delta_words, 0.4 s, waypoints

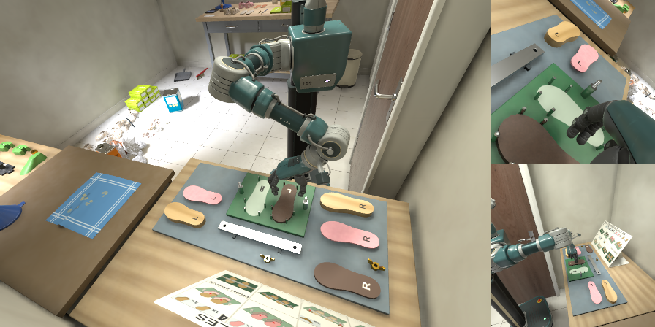R 65 577 447, -1 100 -2, -97 -1 26, 60, tips 15 9 124, 23 84 126, 7 84 125, -10 41 65, -21 39 59. Base. Camera 647, -8 70 71, 99 12 0

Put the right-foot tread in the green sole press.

R right 18 up 52 near 36 tipnear 18 ccw 15 tipleft 1 close 1t500500500i500500500m500500500l500500500 B500500500
